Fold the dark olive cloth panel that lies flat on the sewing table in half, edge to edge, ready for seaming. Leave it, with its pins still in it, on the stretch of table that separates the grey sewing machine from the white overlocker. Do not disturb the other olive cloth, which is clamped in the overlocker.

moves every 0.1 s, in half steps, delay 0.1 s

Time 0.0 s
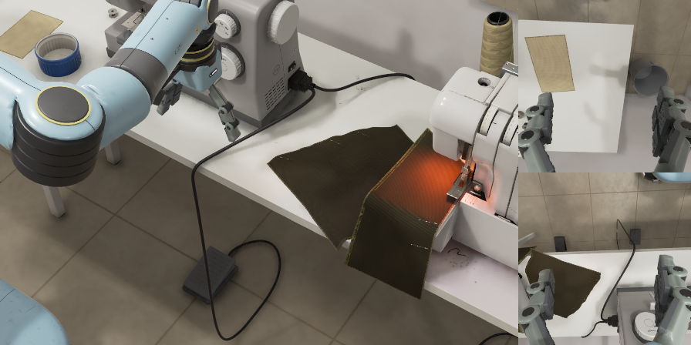C548 R472739488501600500418501557104e440670416 L339753628499600500418500557104e296721566

hold
R505508497503504501500
R513520494506512501497
R519530492509518499500
R522534493512522499495
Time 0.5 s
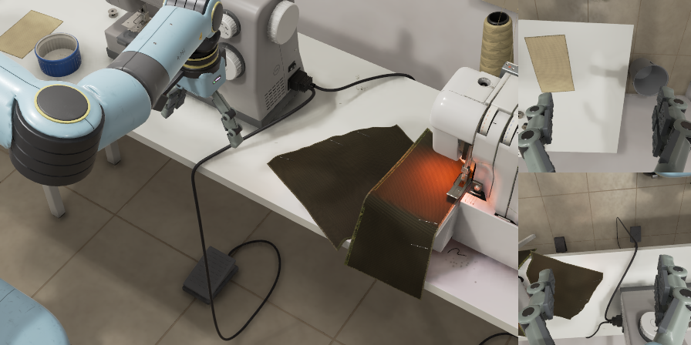C548 R474742487500600502421499562102e440669416 L339754628499600500418500557104e296721566

R523536494516526499500
R527540496519528499497
R530542499522530497500
R533542502527534496500
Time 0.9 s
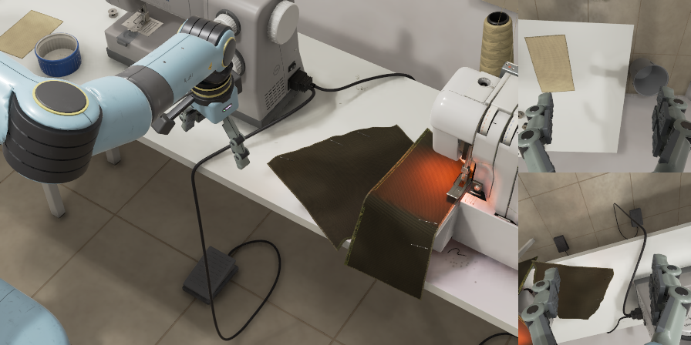C548 R479750486502599514434491575096e440666414 L339754628499600500418500557104e296721566

R535538505529536497500
R536536510534540496495
R538532510538542496500
R541528506542544494497
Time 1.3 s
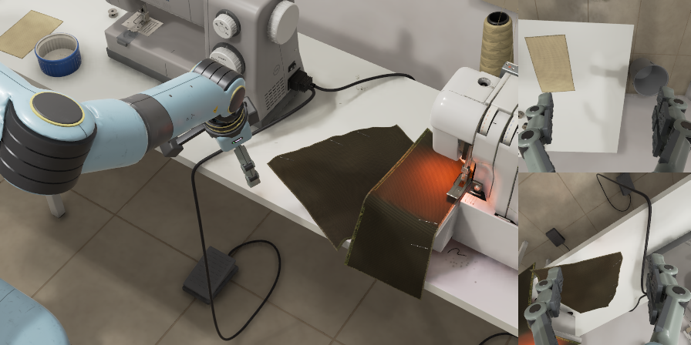C548 R487759488511593534457474586091e438668412 L339754628499600500418500557104e296721566

R542522505546548493500
R542518501548550492500
R541512496549552491497
R541506489552552491495
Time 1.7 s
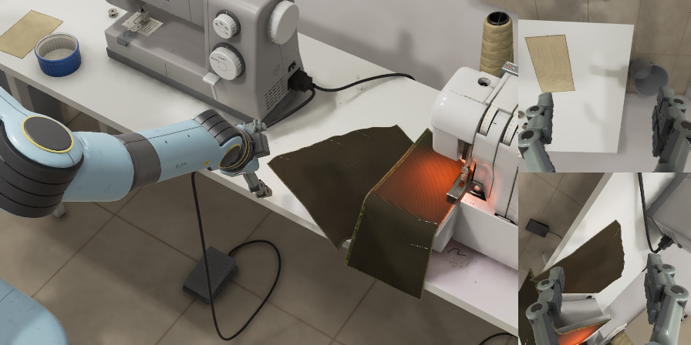C548 R496763488531577555484447583087e433674409 L339754628499600500418500557104e296721566

R535502481552554491500
R531500471551556490497
R525500466549556491500
R518500459549554491500
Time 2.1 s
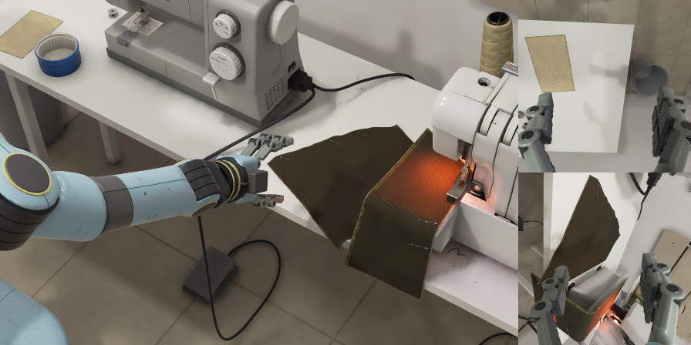C548 R503764484559552562509420559080e425684405 L339754628499600500418500557104e296721566

R511502456547552490500
R503504454542548491500
R495506457538544491500
R489508459533542492500
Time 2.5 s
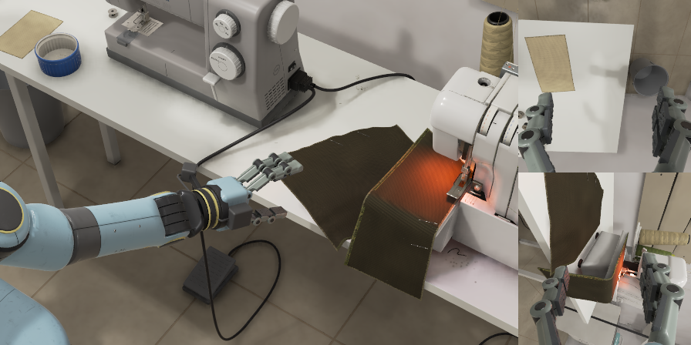C548 R505765474582529550519405525080e414696405 L339754628499600500418500557104e296721566

R490506471524530496500
hold
R499500498
hold
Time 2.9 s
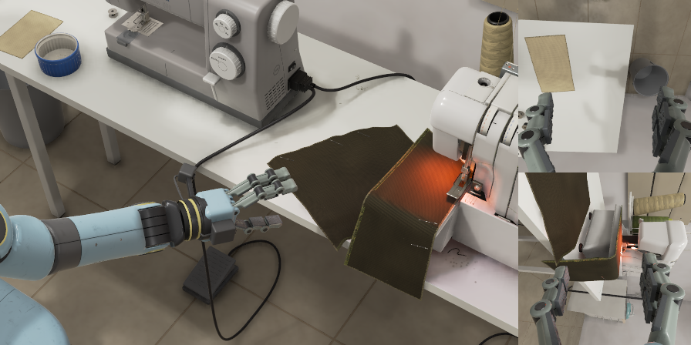C548 R504766470590521539519402508080e407703406 L339754628499600500418500557104e296721566

hold
R500502500 L499502498
R500514500e500514500 L499514498e500516500
R500528500e500530500 L500530500e500532500
R500542500e498542501 L500542500e500542500
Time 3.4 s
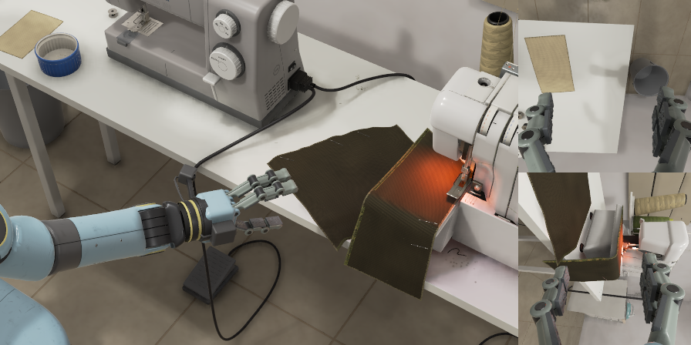C548 R504767469590521539519402508080e407704406 L339755628499600500418500557104e296722566

R500550500e496550508 L500550500e499544498
R500548500e496548505 L498548501e499544498
R500542500e501542502 L498542501e500544500
R499542498e500540500 L500542500e500544500
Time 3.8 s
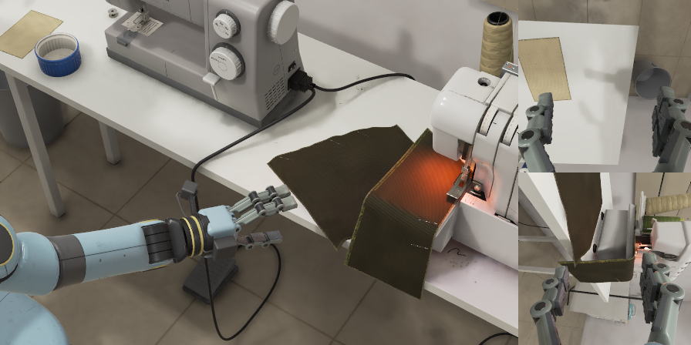C548 R504777470590521539519402508080e406714407 L339765628499600499418500557104e296731566

R499540498e502538499 L499540498e500544500
R500540500e500540500 L499542498e500544500
R500540500e503540501 L500540500e501542502
R500542500e501540502 L500542500e501544502
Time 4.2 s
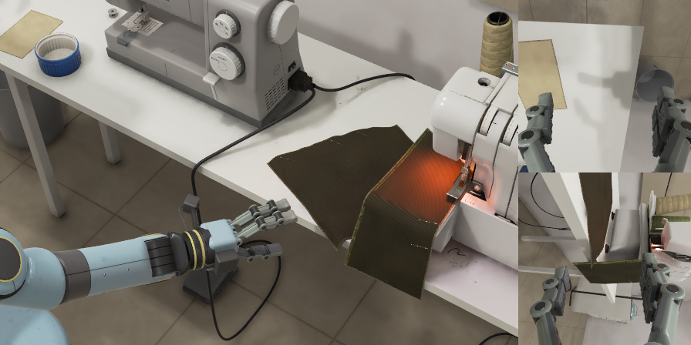C548 R504786469590521539519402508080e407722408 L339774628499600500418500557104e296741566

R500540500e502538499 L500538500e501544502
R500538500e502538499 L500540500e501544502
R497536499e503536498 L501536502e502542503
R498528501e507528493 L501528502e503542505
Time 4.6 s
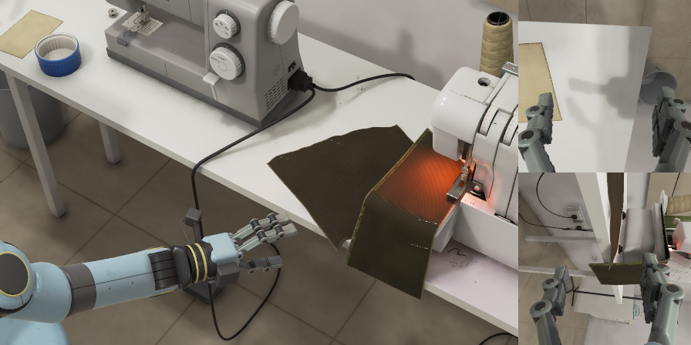C548 R504795469590521539519402508080e407730408 L339783628499600500418500557104e296750566

Re507514493 L500514500e502528503
hold
hold
R499502498
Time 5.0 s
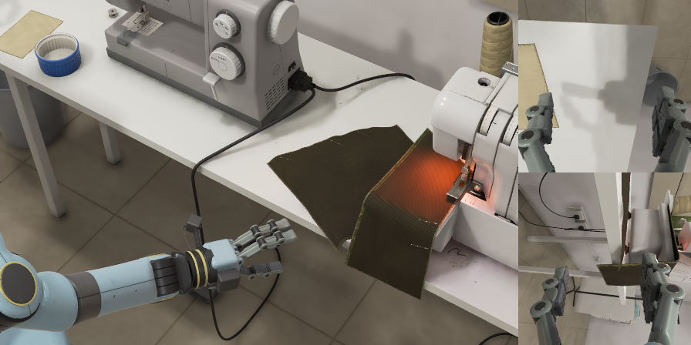C548 R504798470590521539519402508080e409734406 L339786628499600500418500557104e297756566

hold
hold
R522498507
R551498518500502500500
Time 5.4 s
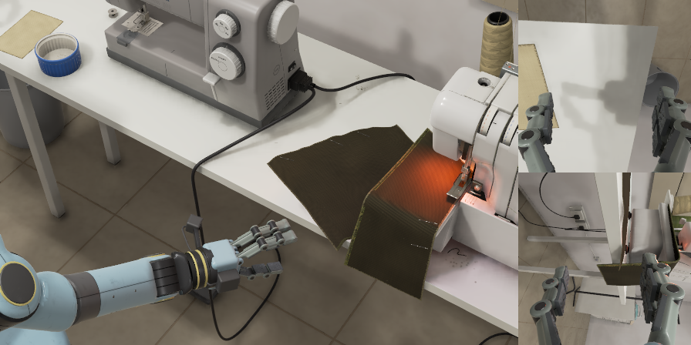C548 R504798470590521539519402508080e408734407 L339786628499600500418500557104e297755566

R572498528
R575500529
R568502526
R560504525
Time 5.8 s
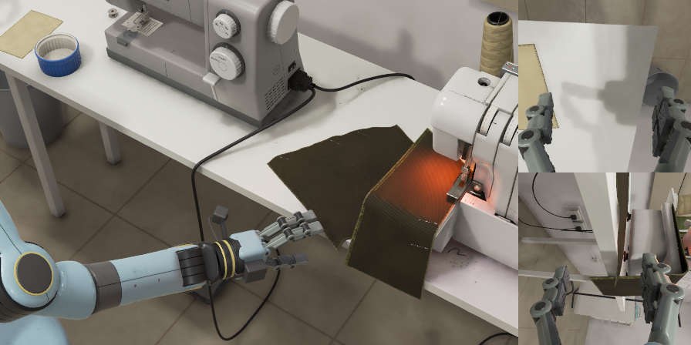C548 R517798475590521538519402508080e413739415 L339786628499600500418500557104e297755566

R544508519
R529510511
R515510504
hold
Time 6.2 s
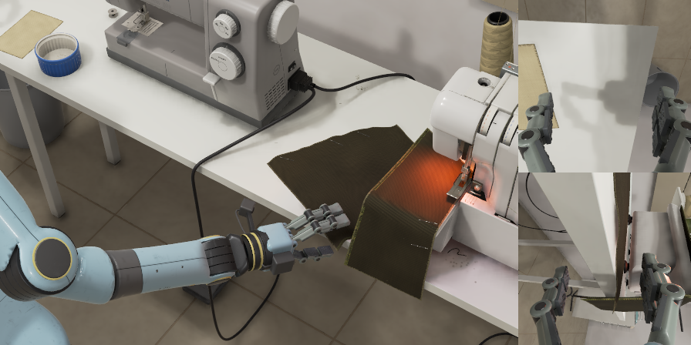C548 R527800479590521538519402508080e417743425 L339787628499600500418500557104e297755566

hold
hold
hold
R500504500
R500506500
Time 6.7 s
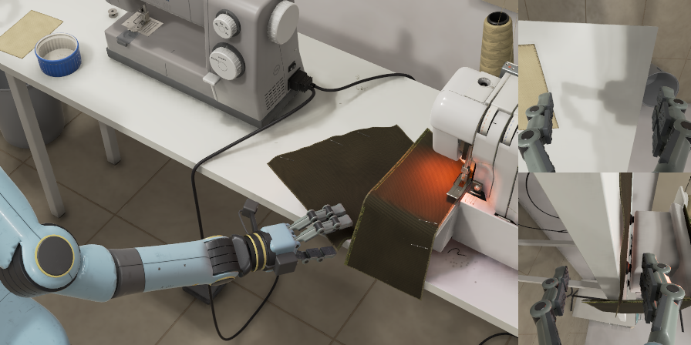C548 R527800479590521538520402508080e417744427 L339787628499600500418500557104e297755566

R498508501
R500508500
R499510498
R500510500
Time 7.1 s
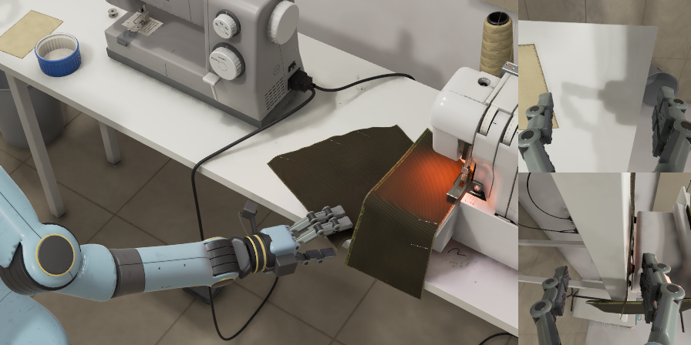C548 R527802479590521538520402508080e417745428 L339787628499600500418500557104e297755566

R500510500
R500508500
R499508498
R499508498
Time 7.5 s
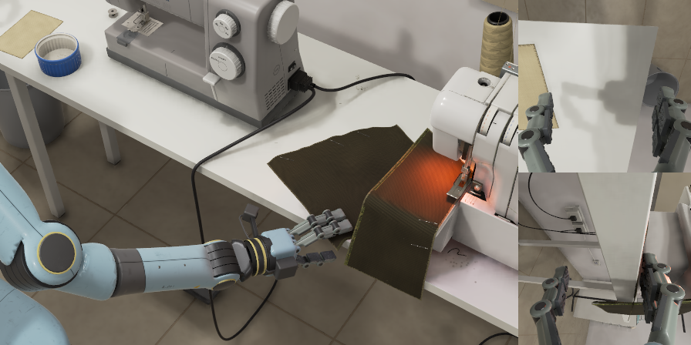C548 R527804479590521538520402508080e417746430 L339787628499600500418500557104e297755566

R500508500
R500508500
R500500500
hold
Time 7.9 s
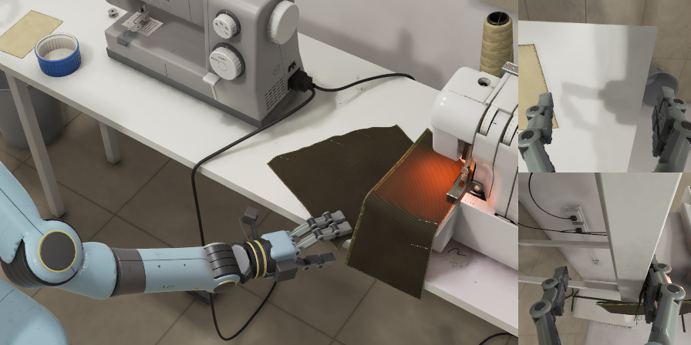C548 R528806479590521538519402508081e417747432 L339786628499600500418500557104e297755566

hold
R500500500500500500500
hold
hold
R497500499
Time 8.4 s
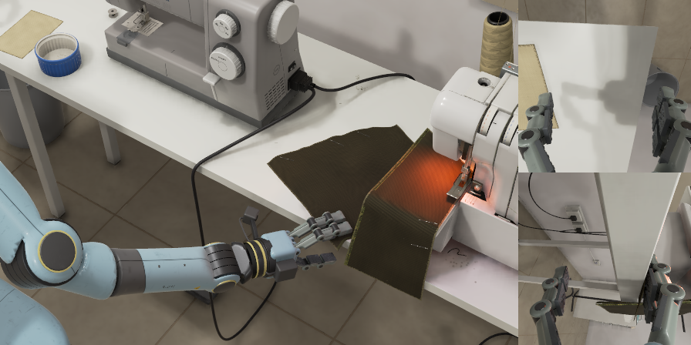C548 R528805479590521538519402508080e417746431 L339787628499600500418500557104e297755566

R491500497
R483502492
R472502487
R463502484
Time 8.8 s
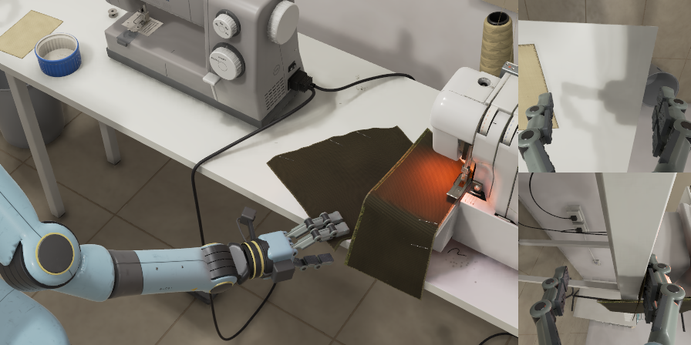C548 R526805478590521538519402508081e416746430 L339787628499600500418500557104e297755566

R459502482
R459502482
R462502483
R467502484
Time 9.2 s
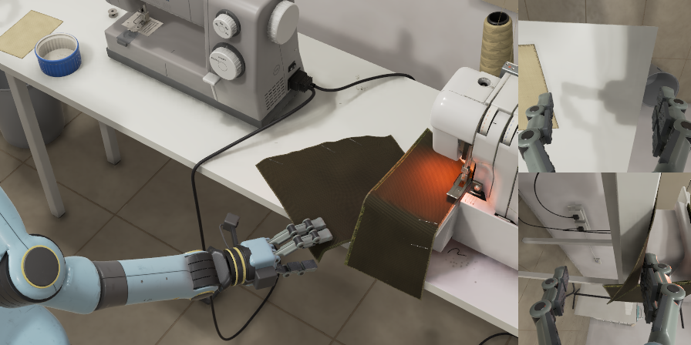C548 R518805475590521538519402508081e412745422 L339787628499600500418500557104e297755566

R479500490
R493498497
hold
hold
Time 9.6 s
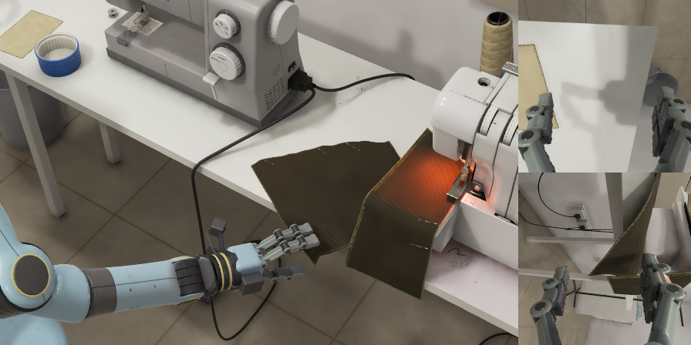C548 R513806473590521538519402508080e410743418 L339787628499600500418500557104e297755566

hold
hold
hold
hold
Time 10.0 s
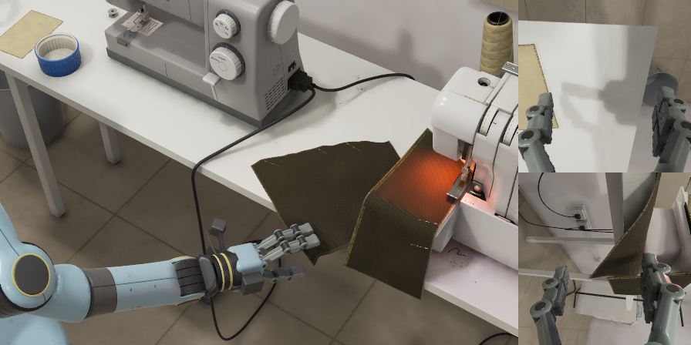C548 R513806473590521538519402508080e410743418 L339787628499600500418500557104e297755566

hold
hold
hold
hold
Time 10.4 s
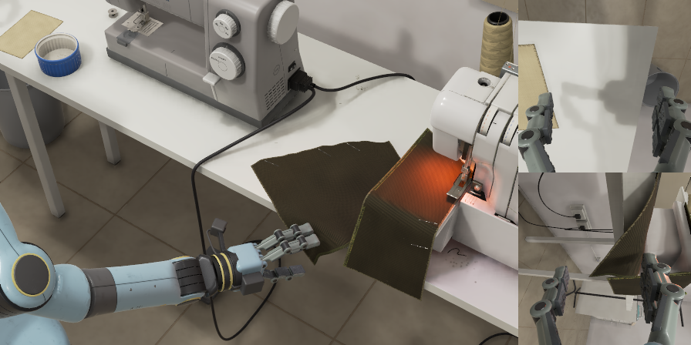C548 R513806473590521538519402508080e410743418 L339787628499600500418500557104e297755566

hold
R509492506
R522486514
R538488520
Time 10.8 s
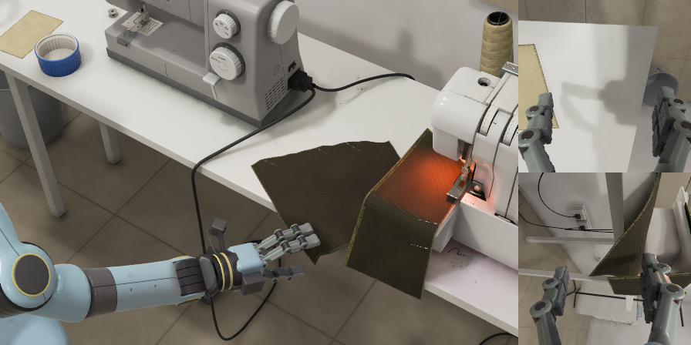C548 R514805473590521538519402508080e410743419 L339787628499600500418500557104e297755566

R548494521
R547494519
R536490514
R511484505
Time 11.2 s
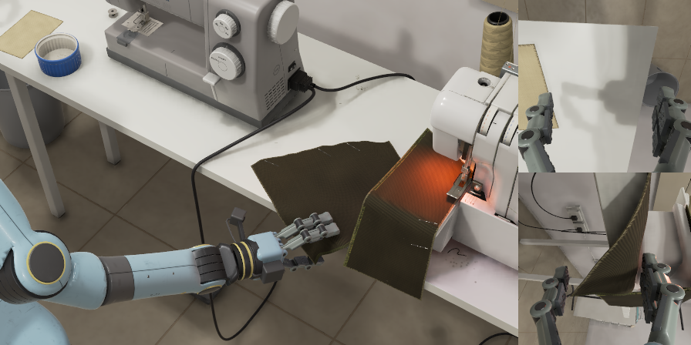C548 R523804478590521538519402508080e415745425 L339787628499600500418500557104e297755566

R487480495500500500492
R468478485
R463480484500500500476
R468480488
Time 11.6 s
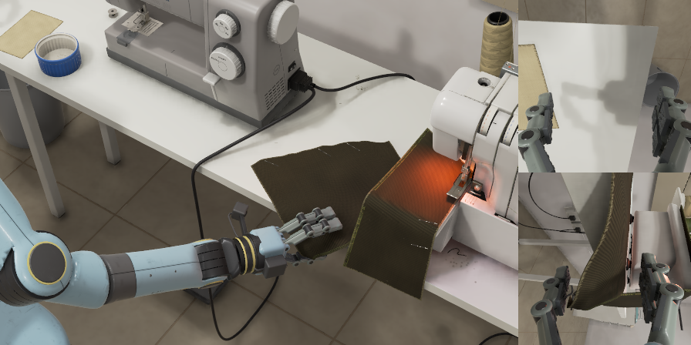C548 R522800477590521538519402508074e415742421 L339787628499600500418500557104e297755566

R480476492500500500476
R489472495
R493472497500500500470
R494484499
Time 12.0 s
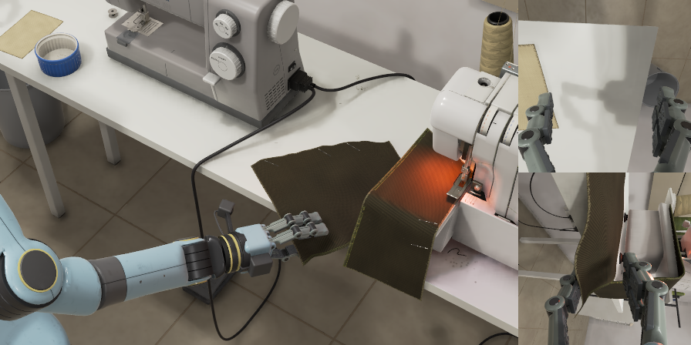C548 R517795475590521538520402508039e414736414 L339787628499600500418500557104e297755566

R496496498
hold
hold
hold
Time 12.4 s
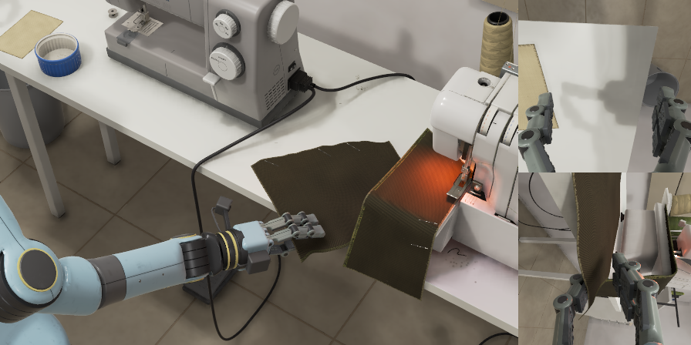C548 R516793475590521538520402508020e415734412 L339787628499600500418500557104e297755566

R498500501502500499480
hold
hold
hold
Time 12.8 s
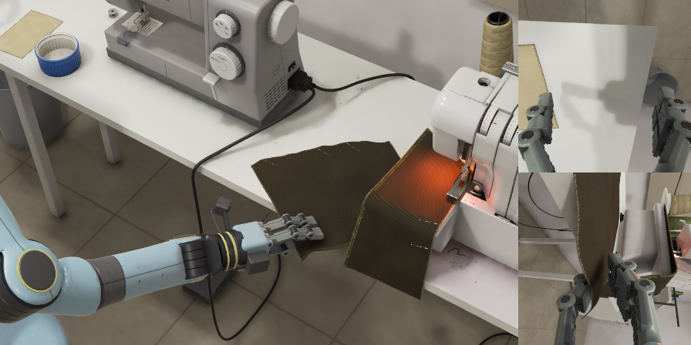C548 R516793475590521538519402507004e415735412 L339787628499600500418500557104e297755566

hold
hold
hold
hold
R503490501473492485500
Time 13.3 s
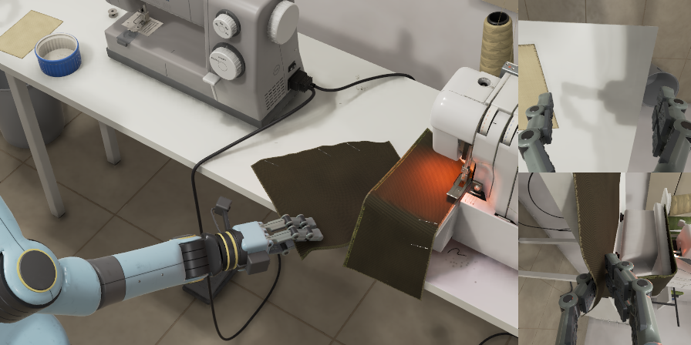C548 R516793475590521538519402507002e415735412 L339787628499600500418500557104e297755566

R503482501448484470500
R501478502438482465500
R501478502439484464500
R502480503440486465500
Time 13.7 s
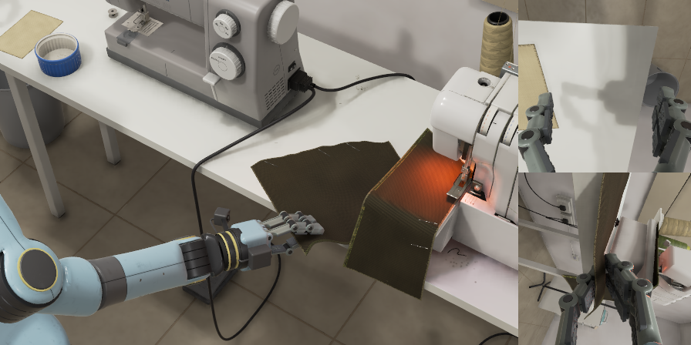C548 R517791475590517540501407537002e415734411 L339787628499600500418500557104e297755566

R501482504440486465500
R499482506442488467500
R498484504443488469500
R499486506443488469500
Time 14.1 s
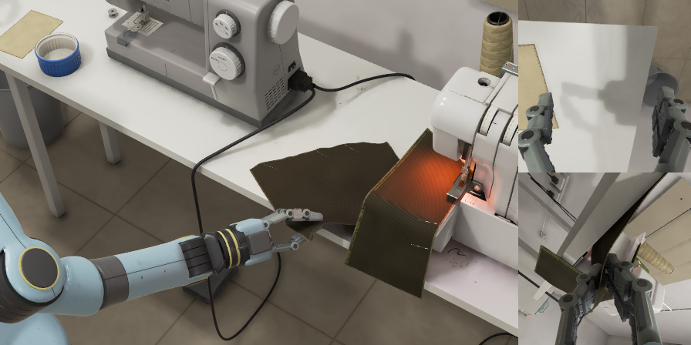C548 R517787476590513543475435571002e416732411 L339787628499600500418500557104e297755566

R499490506444490468500
R499492506445490469500
R498496504445492472500
R496496508443492473500
